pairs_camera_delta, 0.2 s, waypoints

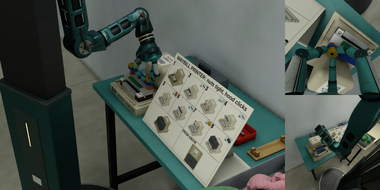R 25 -67 1659, 0 83 56, -54 -47 70, 24, tips 0 -22 152, 18 10 152, -17 10 152. Base. Camera 994, 0 -83 -55

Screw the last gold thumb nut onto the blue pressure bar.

position x=+0 y=-1 z=-1 rotation rx=-0.5 ry=+6.8 rz=+5.1 grip=+1 thumb thumb_x=+0 thumb_y=-1 thumb_z=+0 index index_x=+1 index_y=+0 index_z=+0 middle middle_x=-1 middle_y=+0 middle_z=+0
